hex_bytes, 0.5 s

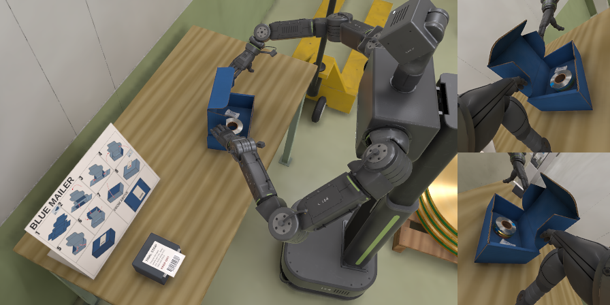R 59 1213 1168, -14 98 -14, -69 -20 -69, 81, tips 13 -31 89, 18 109 90, 3 110 91, -10 110 88, -25 104 72. L 7 1214 837, -10 98 18, 45 20 -87, 81, tips 13 31 89, 18 -110 90, 3 -110 91, -11 -111 88, -26 -105 70. Base. Camera 1328, 1 83 55, 100 -1 0

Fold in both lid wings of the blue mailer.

68E7CF7A37D180A9BC0007FF8968617FD6F089C8016FC88F8016FD8A48186F88CB6B18D18207FF7D97500008008008007F77F27F8800800800800800800800800800800800800
